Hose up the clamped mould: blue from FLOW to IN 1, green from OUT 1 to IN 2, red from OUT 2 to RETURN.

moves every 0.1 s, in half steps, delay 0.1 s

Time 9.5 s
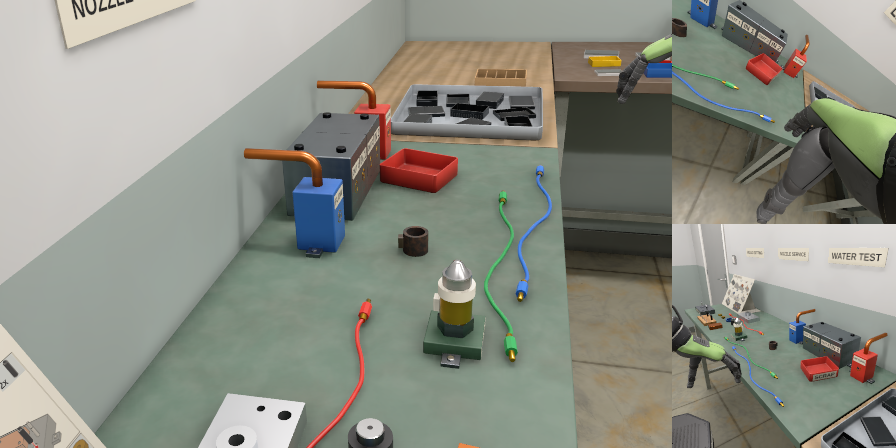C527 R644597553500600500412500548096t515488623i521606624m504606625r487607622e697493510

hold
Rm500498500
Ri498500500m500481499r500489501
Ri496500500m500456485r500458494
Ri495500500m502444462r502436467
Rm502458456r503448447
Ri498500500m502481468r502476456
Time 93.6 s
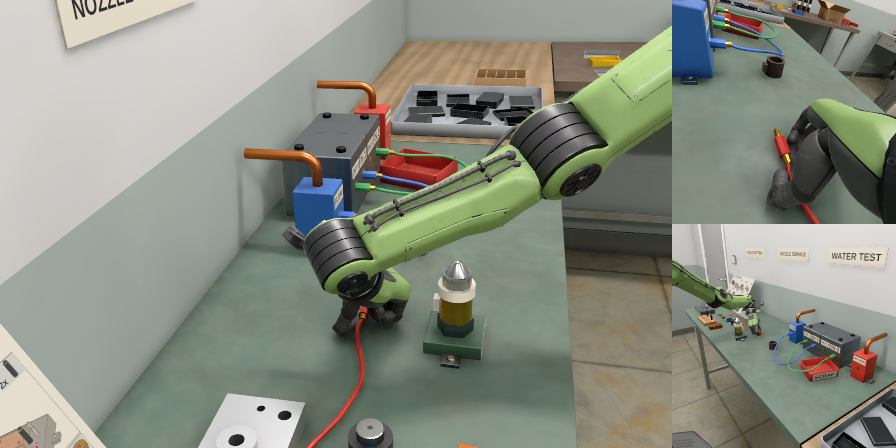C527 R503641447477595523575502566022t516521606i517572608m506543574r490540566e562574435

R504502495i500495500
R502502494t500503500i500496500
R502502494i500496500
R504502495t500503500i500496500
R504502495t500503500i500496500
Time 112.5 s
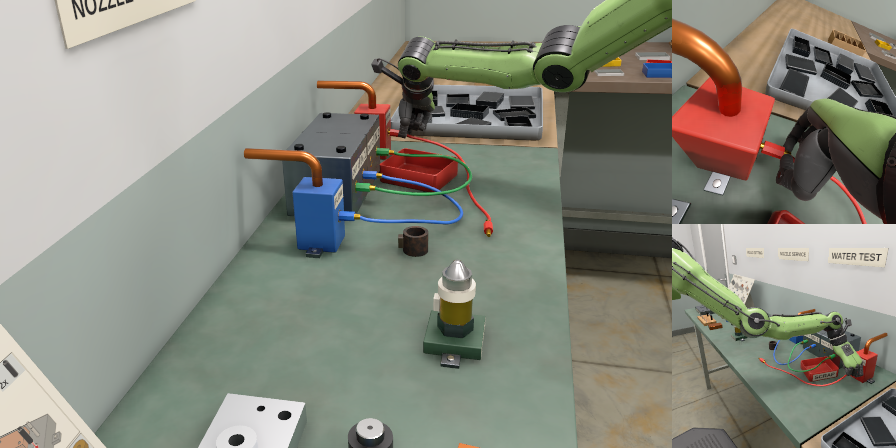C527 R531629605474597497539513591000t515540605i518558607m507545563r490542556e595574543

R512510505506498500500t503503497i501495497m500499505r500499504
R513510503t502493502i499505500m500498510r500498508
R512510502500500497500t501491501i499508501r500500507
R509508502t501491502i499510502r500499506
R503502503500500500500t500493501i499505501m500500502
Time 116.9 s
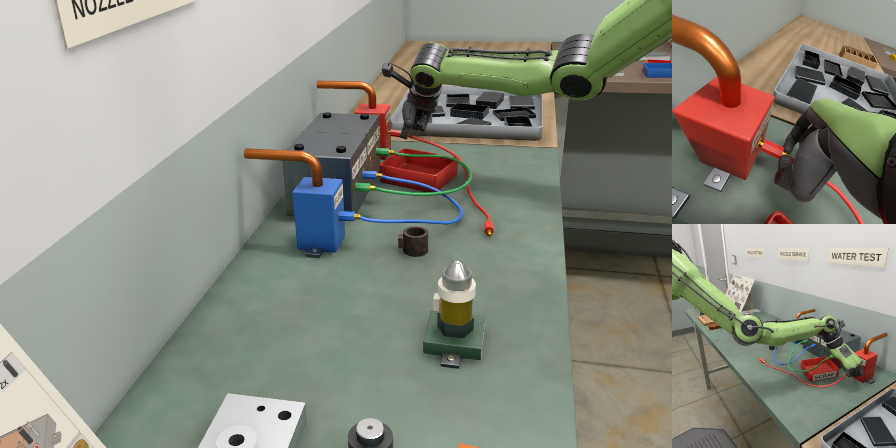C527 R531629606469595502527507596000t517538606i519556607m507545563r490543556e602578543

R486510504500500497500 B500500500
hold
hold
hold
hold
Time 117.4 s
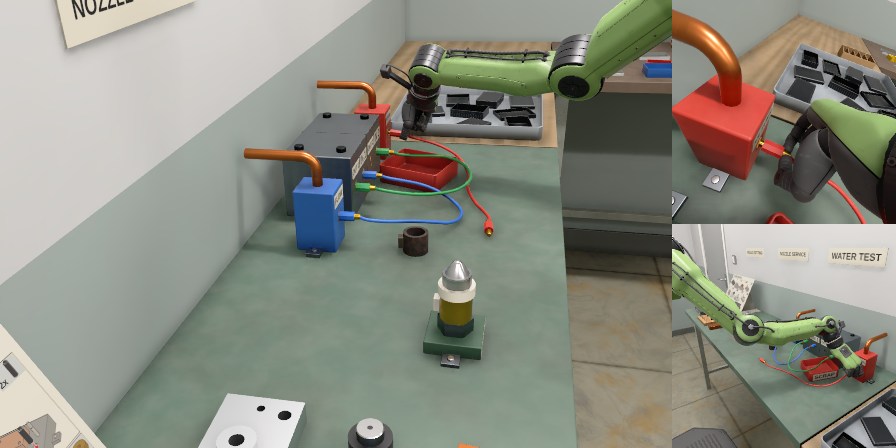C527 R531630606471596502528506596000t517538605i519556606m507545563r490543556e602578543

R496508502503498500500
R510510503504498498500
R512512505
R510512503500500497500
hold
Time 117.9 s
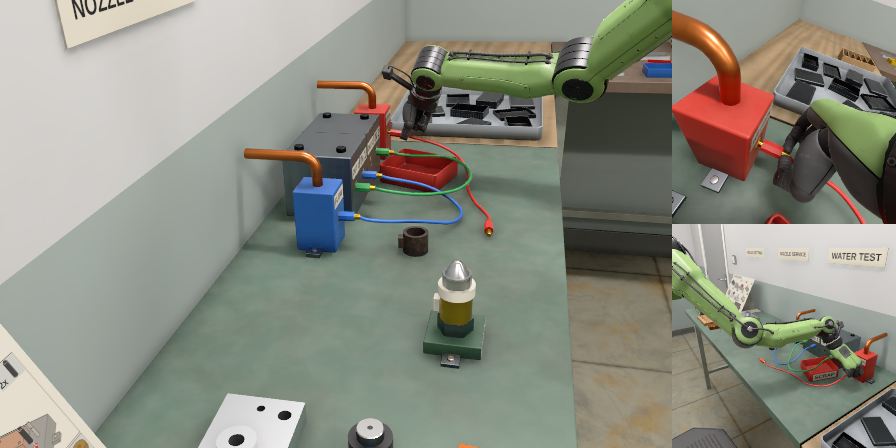C527 R532630606470595504527504596000t518537605i519555607m507545563r490543556e605579544

R509512502
Rt502515492
R507508504t502516491i503485491
R503504505
R497502503
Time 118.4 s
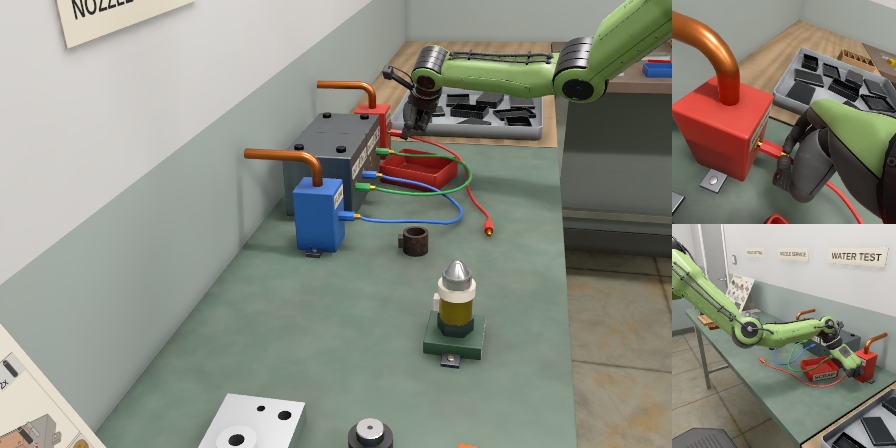C527 R532630606470595504527504596000t518537605i519554607m507545563r490543556e605579544

R490502502497502500500
R485500503496500502500
R480500502496500502500
R480500502
R480498502499498502500
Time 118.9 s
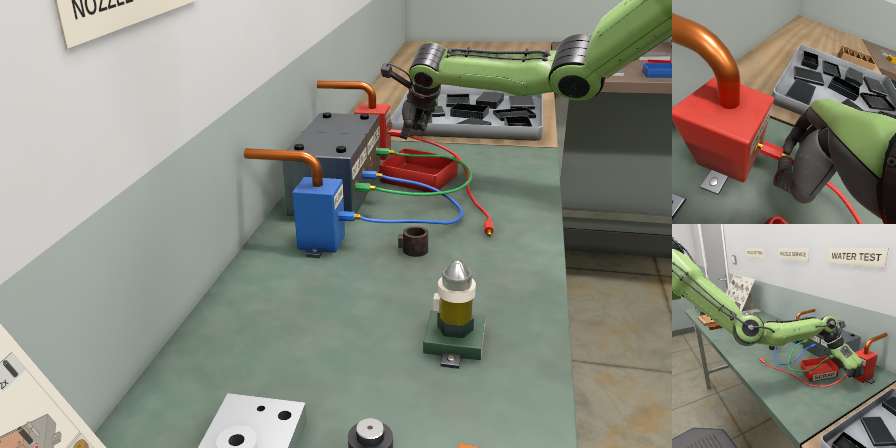C527 R532630607471596502528507596000t517536605i519554607m507545563r490543556e602578544

hold
R480498502
hold
R477494502
R476492503
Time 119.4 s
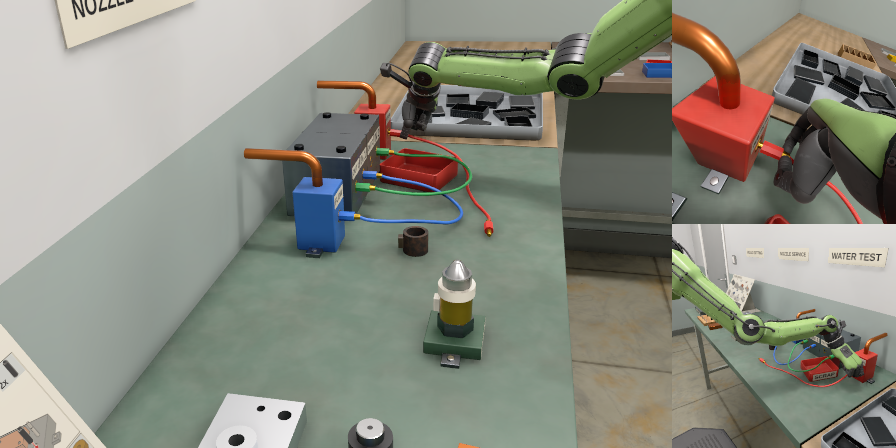C527 R531630606471596501528507596000t517537605i519554607m507545563r490543556e602578543

R472488502
R467486501499498504500
R462486502
R459484502499496504500
hold
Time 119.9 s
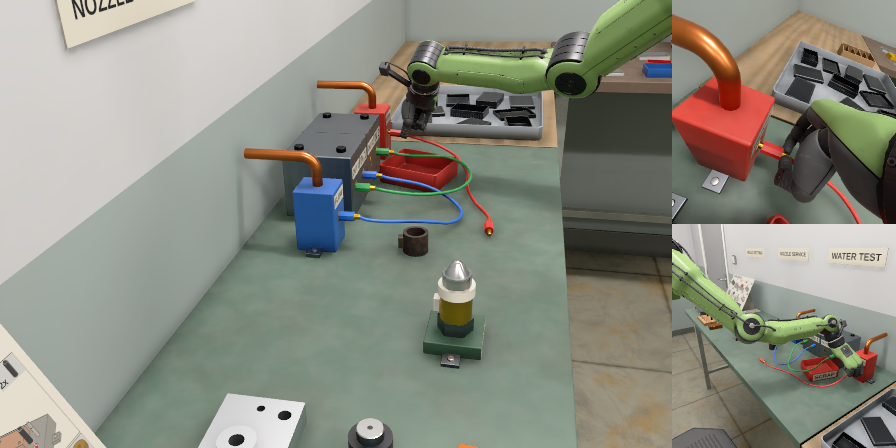C527 R531629606471596500529508595000t516537605i519555607m507545563r490543556e600577543

R465488504
hold
R468492504
hold
hold
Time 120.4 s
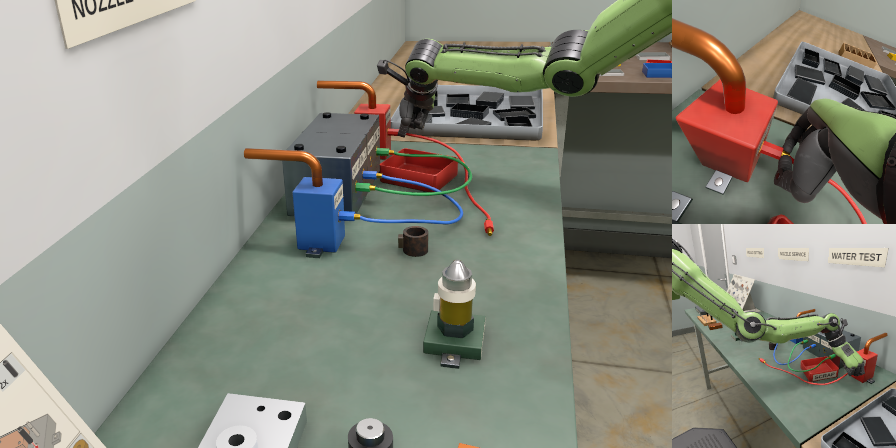C527 R530629606471596500529509595000t517537605i519555607m507545563r490543556e599576543

R480496504503496503500
R493502505506496502500
R505506504507498501500
R514510502506498500500
R517510501
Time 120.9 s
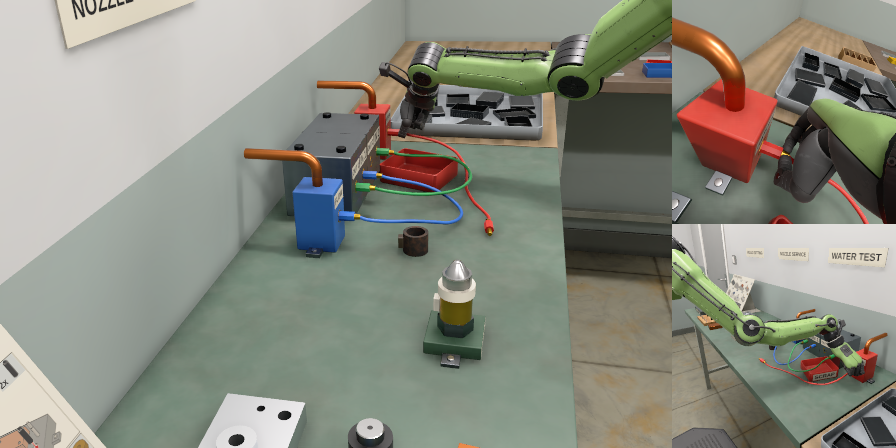C527 R530629606470595503528506596000t517537605i519555607m507545563r490543556e603578544

R519510503503500497500
R519510503
R517510501500502497500
R516510503
hold
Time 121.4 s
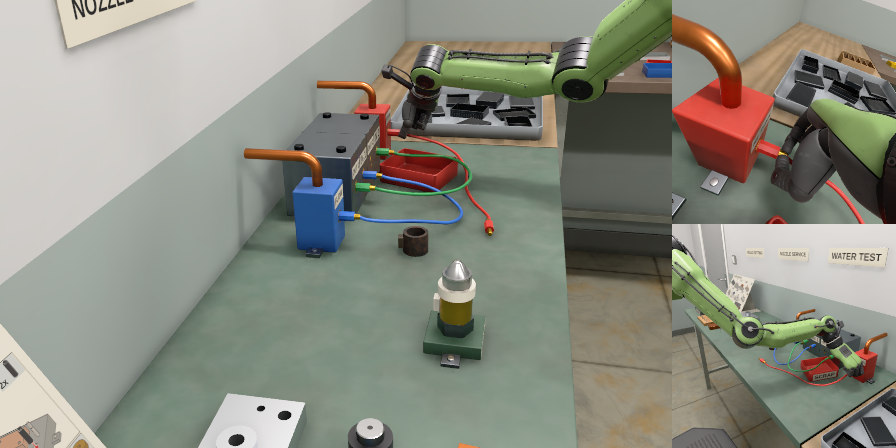C527 R531629607470595505526503596000t520536606i519554607m507545563r490543556e605579544

R514510502
R513510503498502499500t499512493i502492494m500500502r500499502
R510512503t497501498i499503499m500499507r500499505
R510512503t497494502i498511501m500498508r501496507
Rt496493500i498513501m500500506r500498507
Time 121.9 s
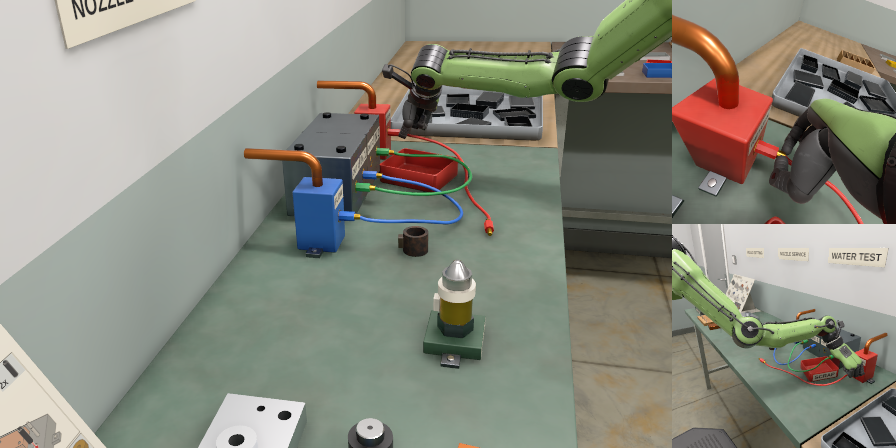C527 R532629607471595505527504596000t521534606i519554606m507544567r490542559e605579544

R505508504t496493500m500500503r500499506
R502502501t496495499m499501504
R507482495503500497500i500501501
R516462490505502497500t498499500i500499500
R527460481510498495500t500502500i500499500m500500501
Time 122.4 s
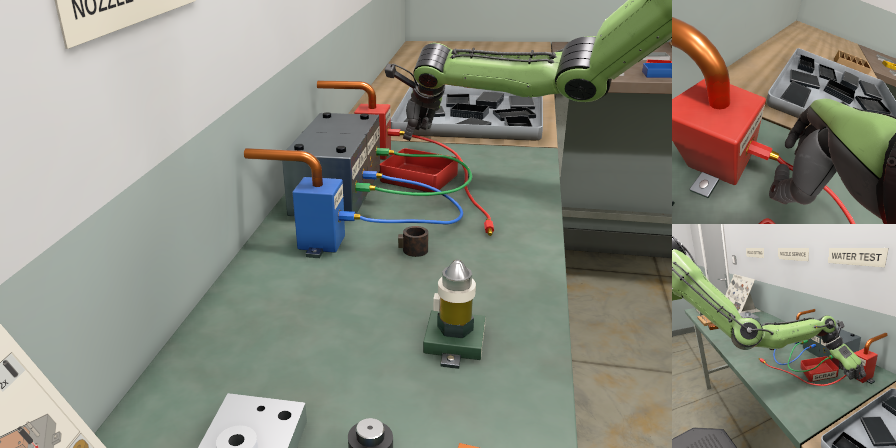C527 R534628607472596506528502596015t516525606i517567608m506544574r490540566e607579545

R535468472511490493500t501503500
R539484460512482492500
R540496453514476493500t501501500
R540502450514472493500
R539502451511474493500
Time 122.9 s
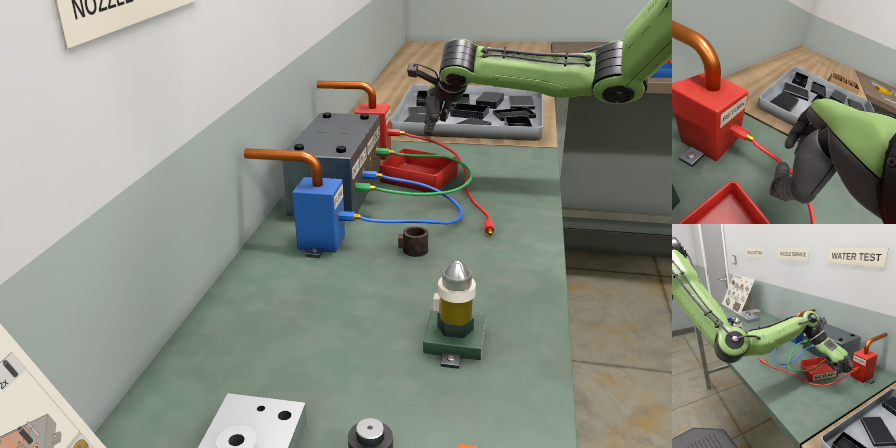C527 R544622598476596513514490599012t517528606i517566608m506544574r490540566e623582547

R533502455508476494500
R527502462507480495500
R514502478503488497500
R502502491
hold
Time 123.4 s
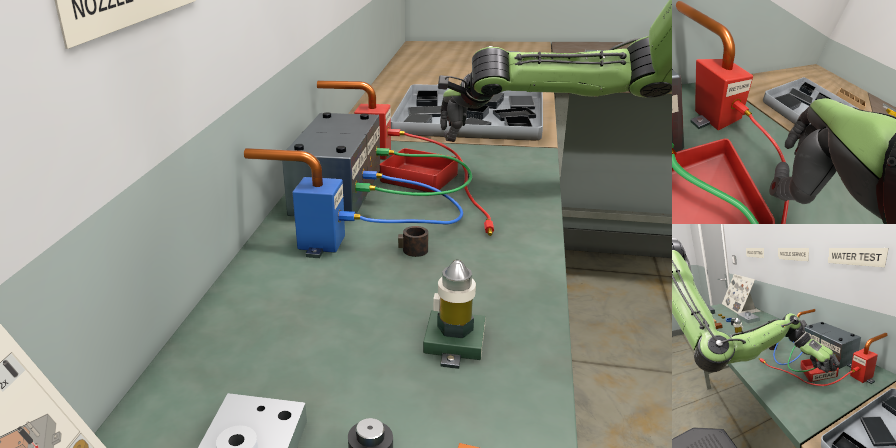C527 R552622589478596516496483599012t517528606i517566608m506544574r490540566e638581549

hold
hold
hold
B498500503
B494500514
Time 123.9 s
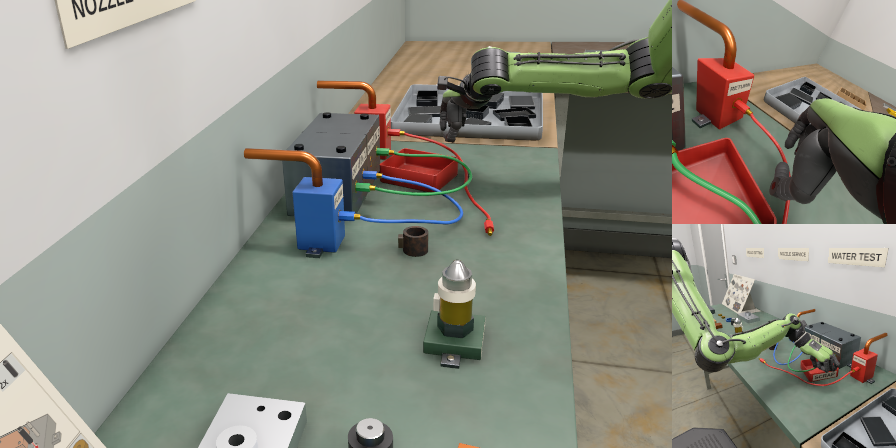C527 R551623589478596515496484599012t517528606i517566608m506544574r490540566e638581549

B488500529
B481499544
R500498497 B476499556
B472498565
B469498570
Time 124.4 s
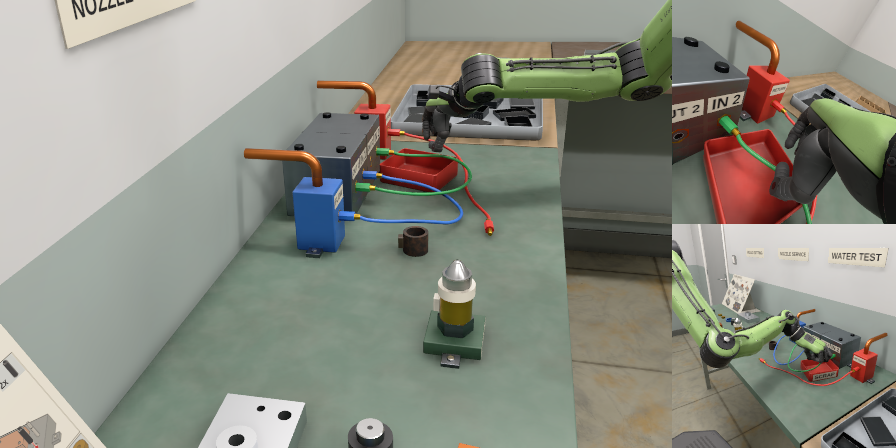C527 R540623573476596512482484597012t517528606i517566608m506544574r490540566e632581546

R498498499 B468498572
B469498570
B471498566
R500502500 B475498558
B480499547
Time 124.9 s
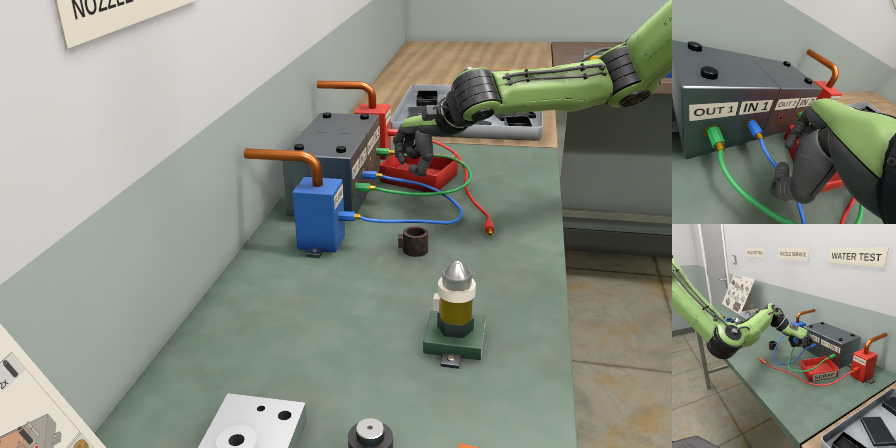C527 R527622541474596505457484589012t517528606i517566608m506544574r490540566e622581539

B485499533
R499502502 B491500518
hold
R500500503
hold
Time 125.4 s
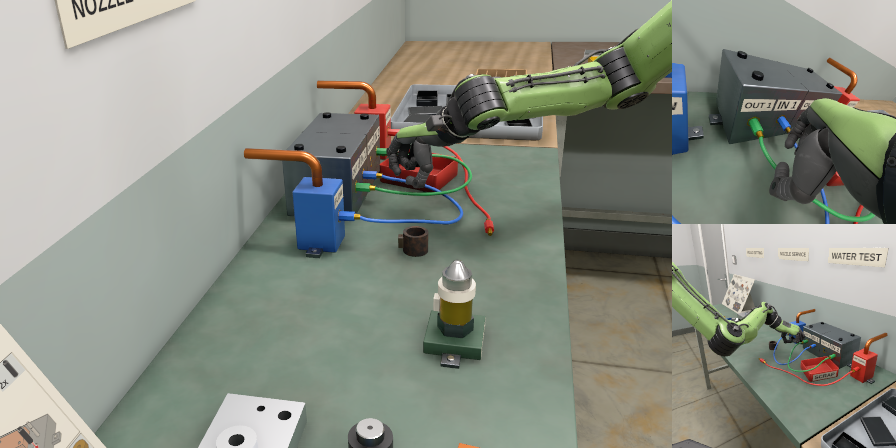C527 R524622530473596503450484585012t517528606i517566608m506544574r490540566e619581536

hold
R501500498
hold
hold
hold
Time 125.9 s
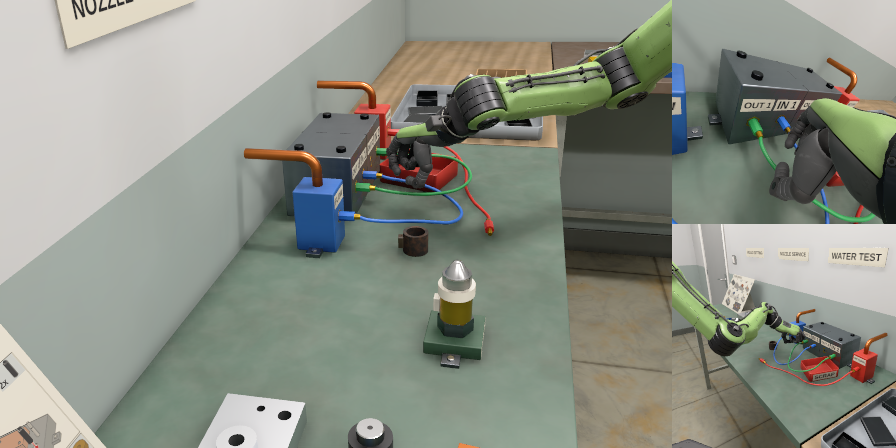C527 R524623530473596503450484585012t517528606i517566608m506544574r490540566e619581536

R514502496502492501500
R531504492505482504500
R546506486506474502500
R553506484506470502500
R557508483504466501500
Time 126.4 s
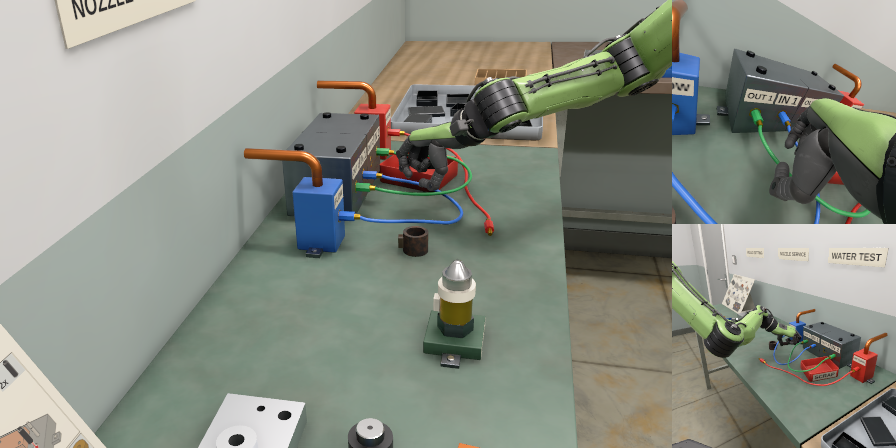C527 R531624528471596502439480577012t517528606i517566608m506544574r490540566e625577542

R557506480504466498500
R555508479502466494500
R554510480502466491500
R552514482502466488500
R550518482499466486500
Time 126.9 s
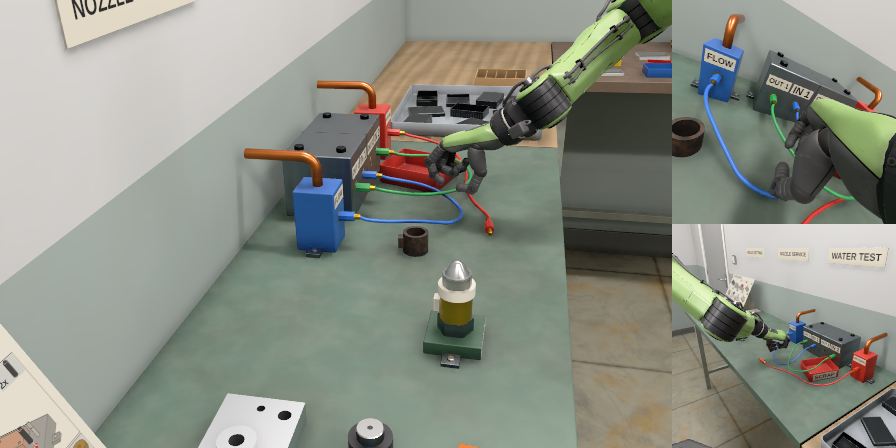C527 R545625524474597497419480555012t517528606i517566608m506544574r490540566e632558556

R547520485499468483500
R544522485500470482500
R540522487500472482500
R535522490499474483500
R524520494495480488500
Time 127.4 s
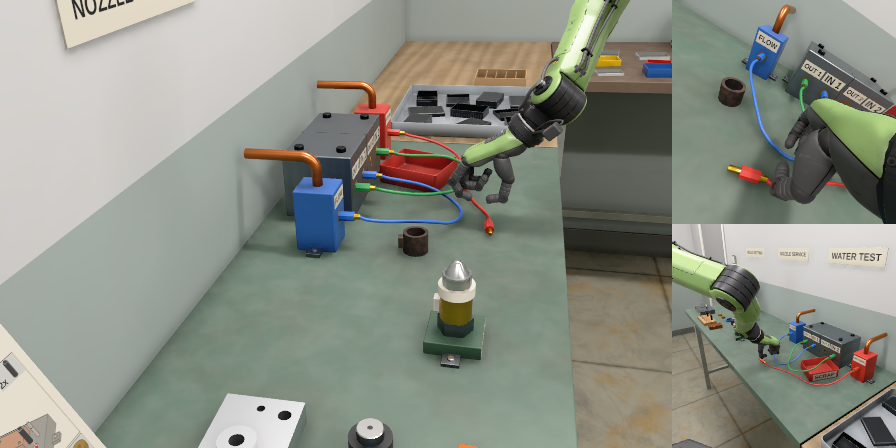C527 R558631519492599492404494527012t517528606i517566608m506544574r490540566e624539561

R515518497492488491500
R507510498494494495500
R503504500
hold
hold
hold
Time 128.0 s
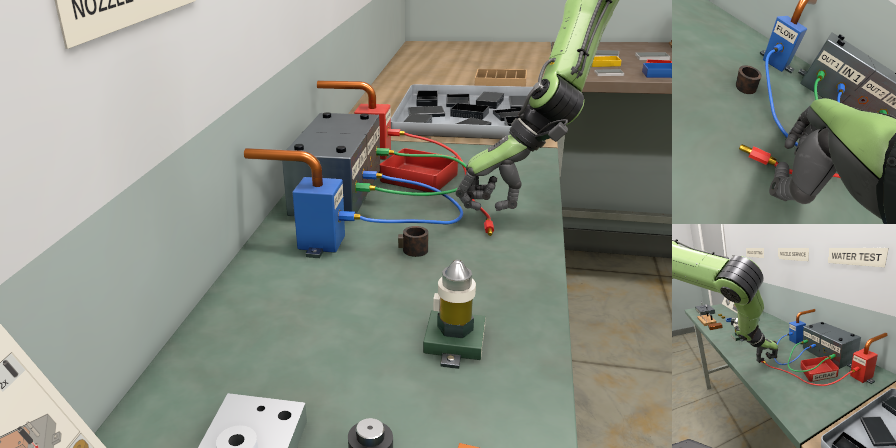C527 R561634518498599487402501519012t517528606i517566608m506544574r490540566e621535561

hold
hold
R499500502
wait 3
R499506492491494498500
R502512486481490497500
R501516490477492499500
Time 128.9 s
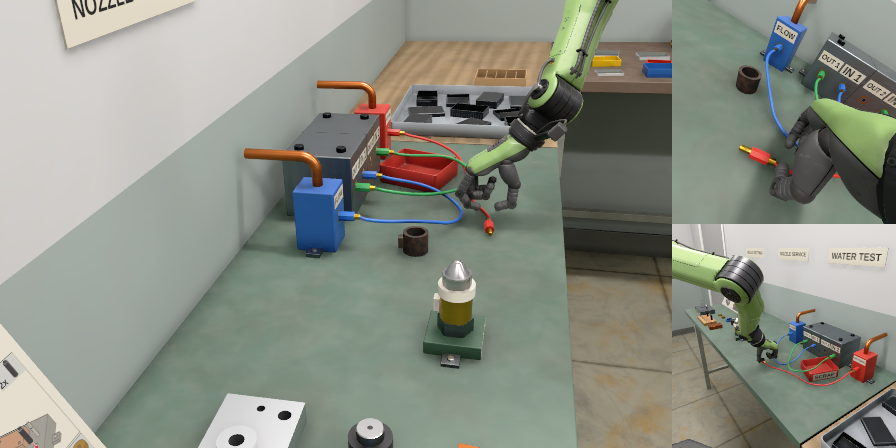C527 R561635518499599485402502517012t517528606i517566608m506544574r490540566e621535561

R498516496477496502500
R500516497478498505500
R501516498479498506500
R501516498485502505500
R501516498490506505500
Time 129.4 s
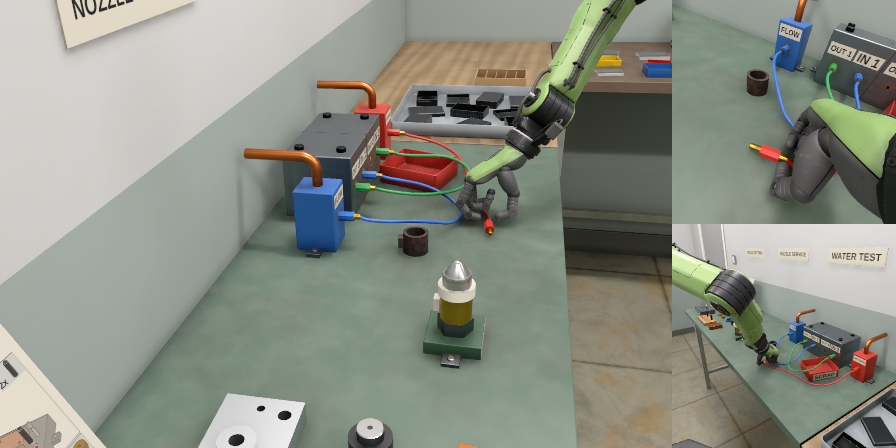C527 R561639516498594465401503512012t517528606i517566608m506544574r490540566e629543561

R501510498496504505500
hold
hold
Rt500504500i500496500
Ri500495500
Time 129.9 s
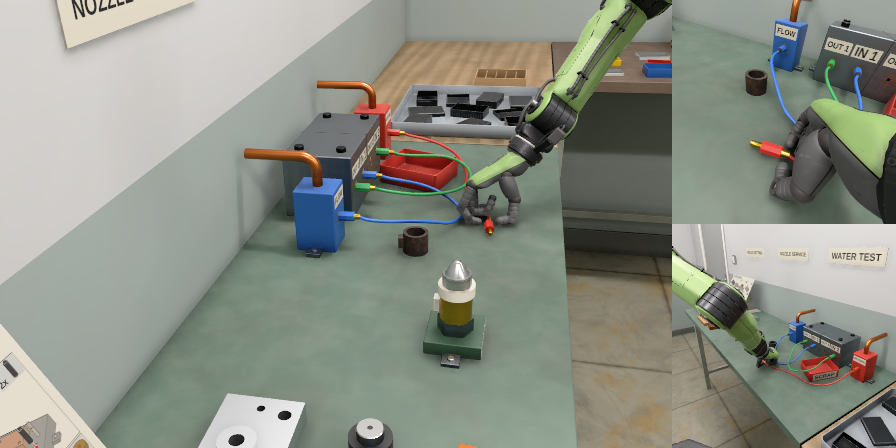C527 R561641516495592461401501514012t517528606i517566608m506544574r490540566e634548561

hold
Rt501503500i501495500
Ri501495500
Rt500502500i500495500
Rt500502500i501495500
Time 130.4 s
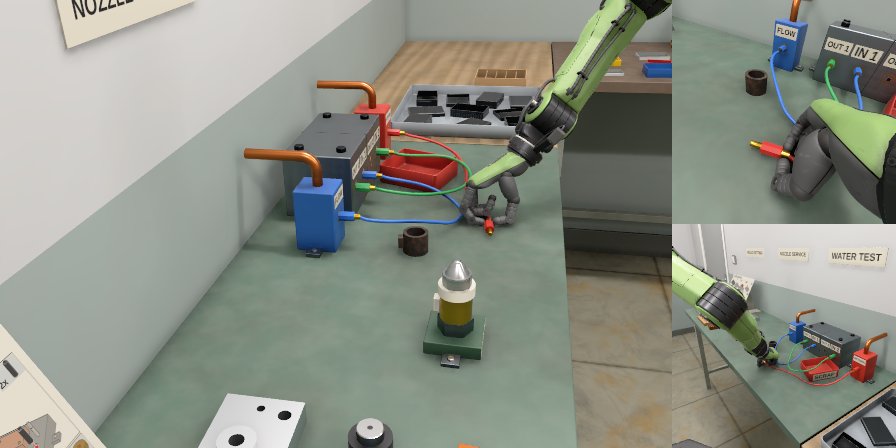C527 R561641515495592461401501514004t518533606i518560608m506544574r490540566e634548561

Rt500503500i501495500
Rt500499499i500499499
Rt500504497i500496497m500500498r500500499
Rt501509495i501492494m500500497r500500497
Rt501510495i502491495m500500497
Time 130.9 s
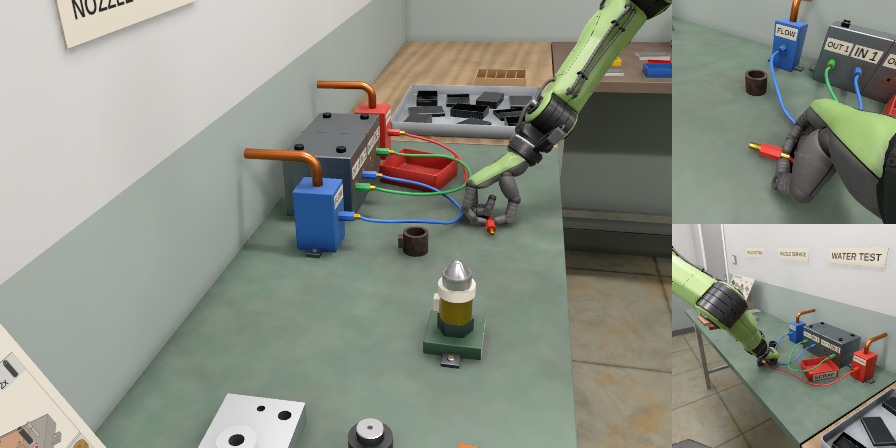C527 R561641516495592461401500514002t518533607i519556608m506544574r490540566e634548561

Rt501505498i501495498m500500497r500500497
Rm500500497r500500497
Rm500500497
Rt501506498i501495498m500500497r500500497
Rt500506498m500500497r500501497
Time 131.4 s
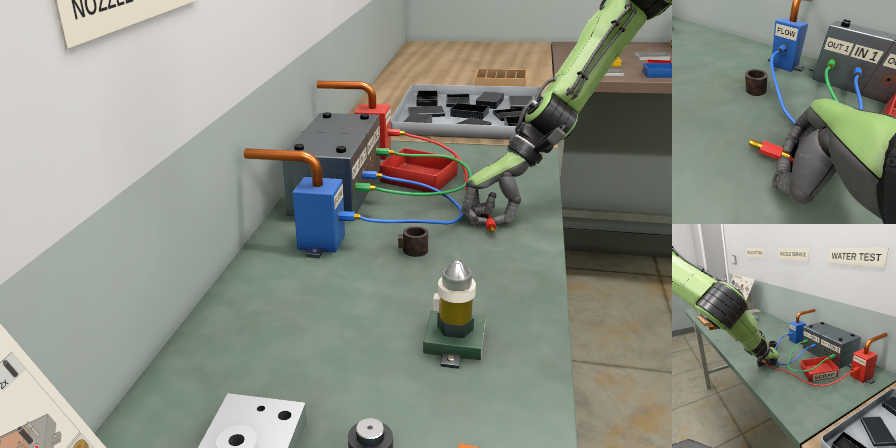C527 R561641515495592461401501514000t518535606i519555607m506544569r490540561e634548561

hold
Ri500494497m500500497r500501497
hold
hold
R498488506504500493500t501506497m500501498r500501499
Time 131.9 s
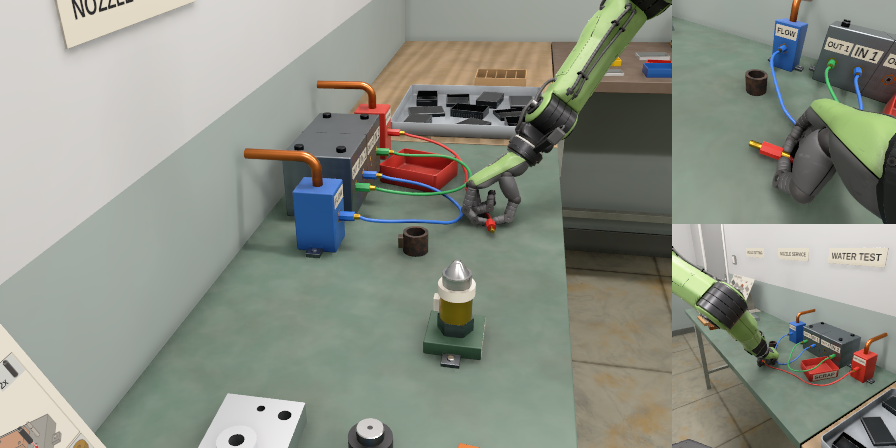C527 R561641515495592461401501514000t517535606i519555608m506544565r490541557e634548561

R491478511504498485500
R484476510499486489500
R478480507492476494500
R486480504490468497500
R497480497490464497500
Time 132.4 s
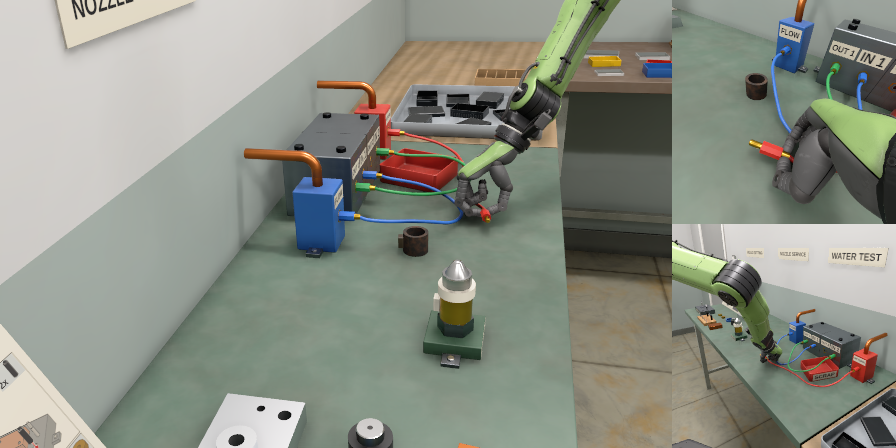C527 R558636517505592460400508505000t517535606i519555608m506545563r490542556e622536561

R504478493491462498500
R508478491493462499500
R511478491492462501500
R514476493490462502500
R515474495490462502500
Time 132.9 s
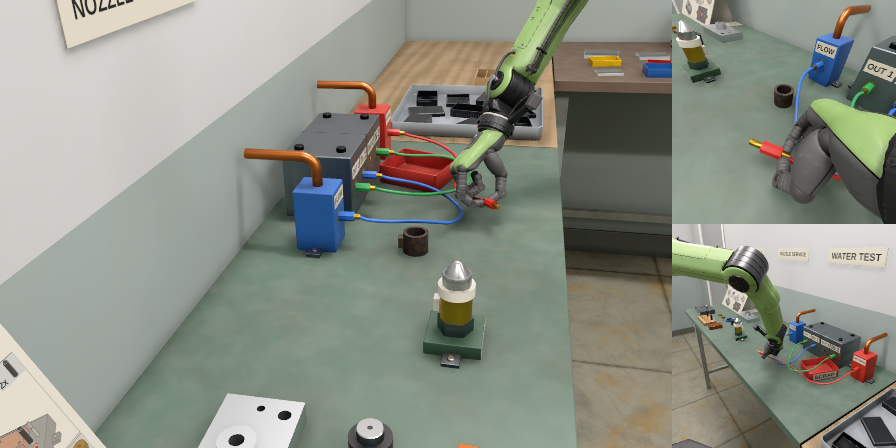C527 R560631516521588458405508470000t518535606i519555608m506545563r490542556e613529559

R516474493490464502500
R516472493490464502500
R518470494490464502500
R520468496489464504500
R518466497486464504500
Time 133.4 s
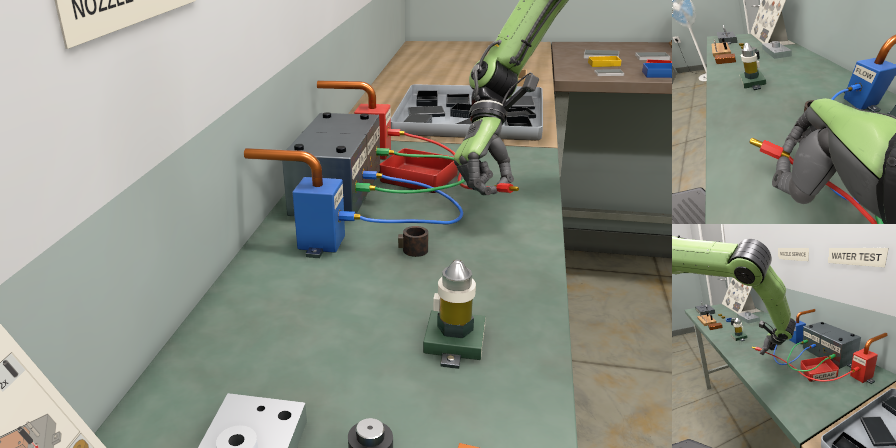C527 R565623514534585459421502439000t518535606i519555608m506545563r490542556e608525557

R517464499486464504500
R516462500488464505500
R513460503486464507500
R506456505485466508500
R487456510488476514500t500507497r500501500
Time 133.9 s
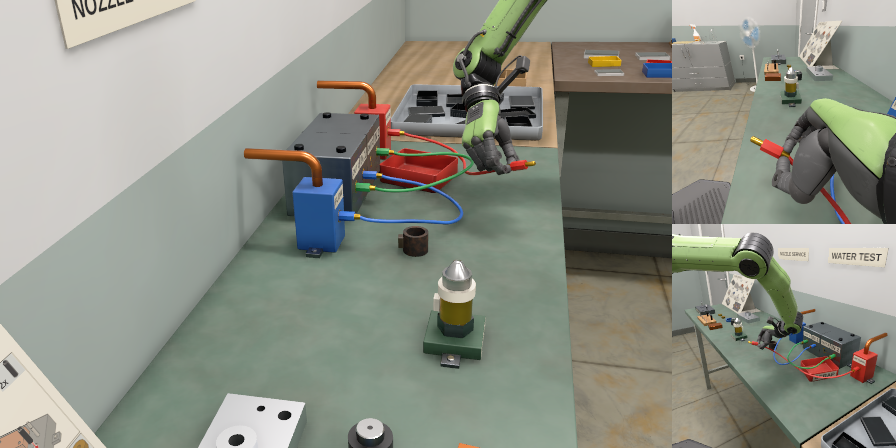C527 R569615515542582461443491419000t518535606i519555608m506545563r490542556e603522555

R463458513493486520500t500508496i501492496
R446474514502506520500t501509495i502491495
R437494512508524515500t501511495i502490495
R437504512509536511500t501512494i502489494
R440508512509538508500t501513493i502488493
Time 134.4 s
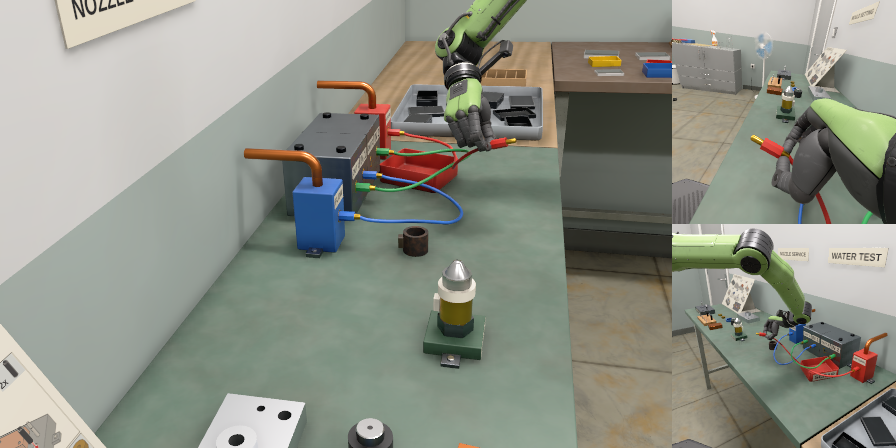C527 R558606518531587461451480415000t518535606i519554608m506545563r490543556e602520555

R444510513510538506500
R444508513509538505500
R447506513506538505500
R450506515505538507500
R452506517503538505500
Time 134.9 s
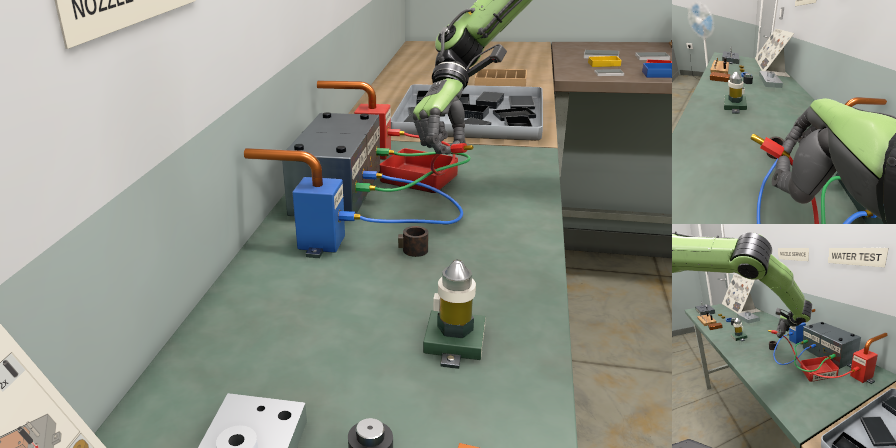C527 R542608521513591460426483435000t518535606i519554608m506545563r490543556e606523557

R455504516503538505500
R456504515502538504500
R459502518502540504500
R462502517500538503500
R464502517499538504500
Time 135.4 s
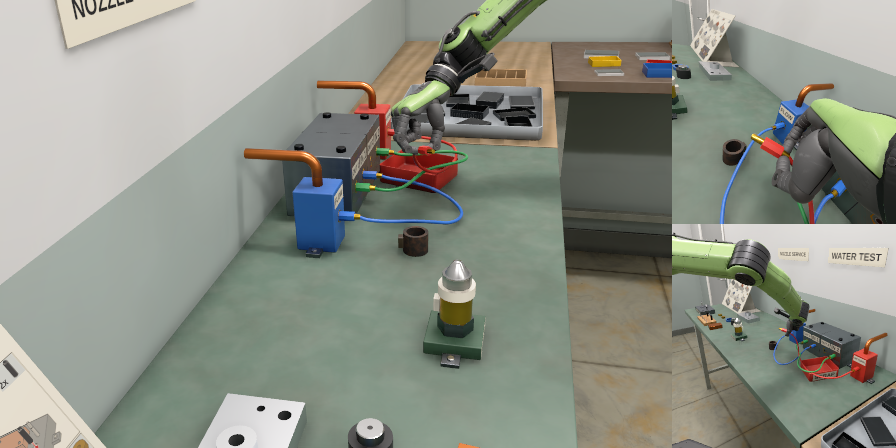C527 R530609526495592461408481465000t518535606i519554608m506545563r490543556e610526558

R467502517499538504500
R470498517497538503500
R473498514497538503500
R478498510499538504500
R484500507499538504500
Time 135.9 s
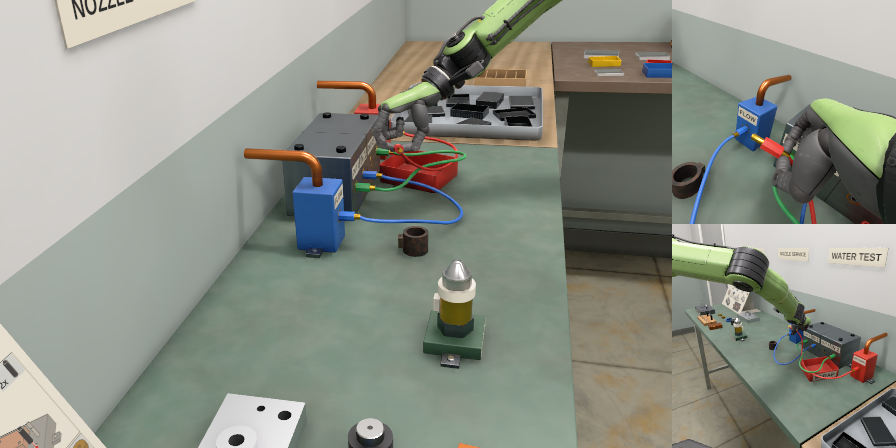C527 R520609531480591464402478500000t518535606i519554608m506545563r490543556e612530559

R490500505499538504500
R498500499499538504500
R505500494500540503500
R514498493503538503500
R520496496505538504500
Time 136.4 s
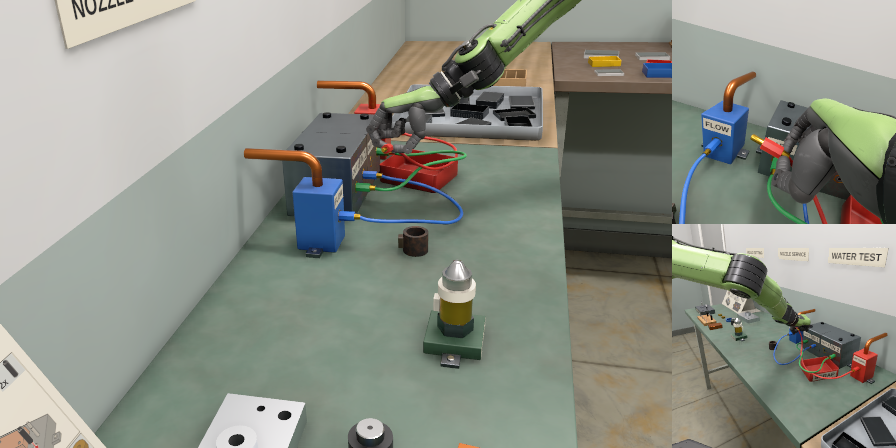C527 R518609532465590473410475535000t518535606i519554608m506545563r490543556e615534559

R522494505505538504500
R520492517503538505500
R516490527504538508500
R511492533502538507500
R509496536500536506500
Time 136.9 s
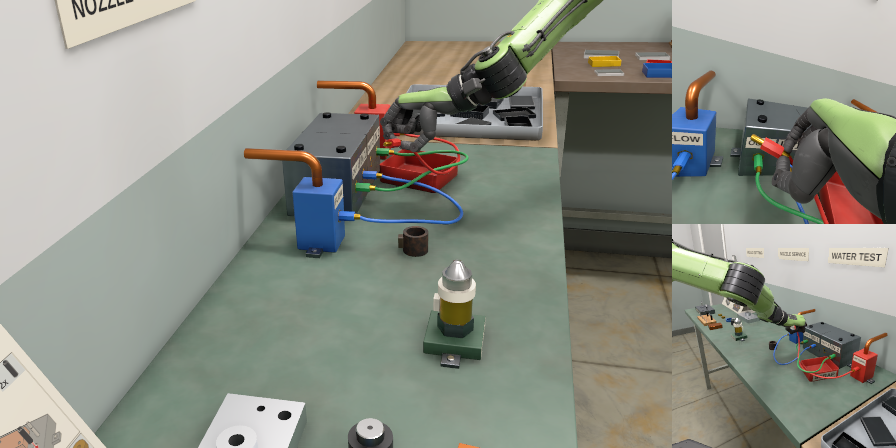C527 R522608534455589488426471561000t518535606i519554608m506545563r490543556e618539559

R507496538500538506500
R508498541499538504500
R509502539496538505500
R510504535495538503500
R511506530494538500500
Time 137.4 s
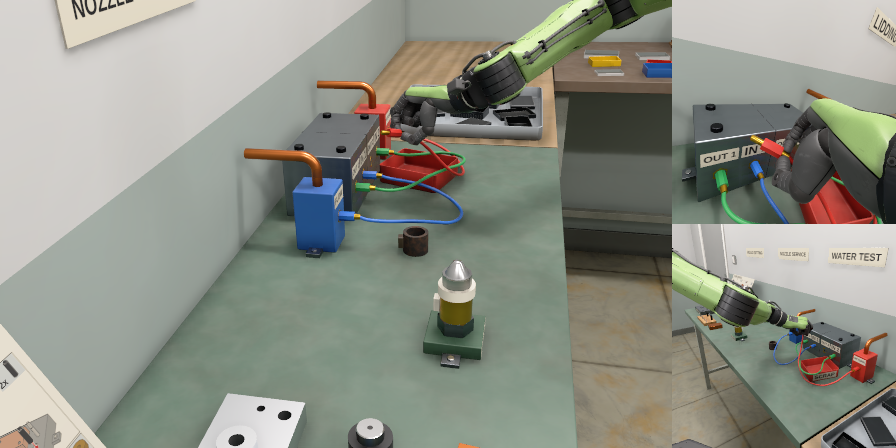C527 R524607546449586506456468584000t518535606i519554608m506545563r490543556e622553557

R511510530494538500500
R511514528493538499500
R510516522493538496500
R510518519491538495500
R507518516490536494500
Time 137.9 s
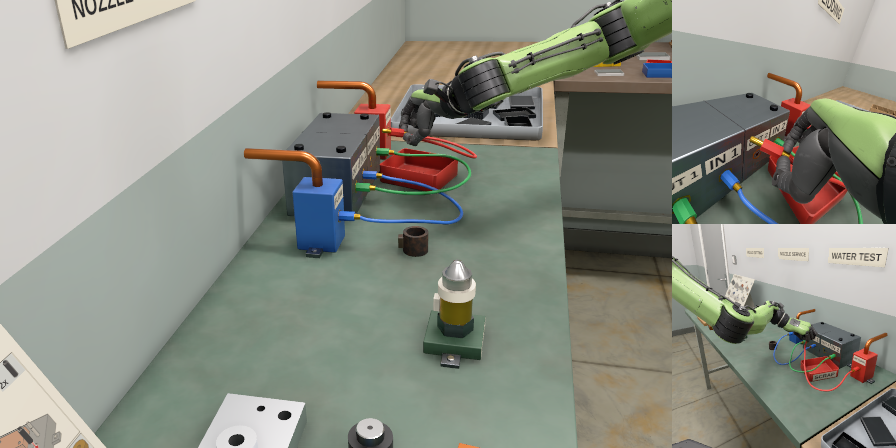C527 R527611553454587518489474596000t518535606i519554608m506545563r490543556e620566549

R505520515490536494500
R503522515489536491500
R499526517488536490500
R492534519487532491500
R487546518485526493500
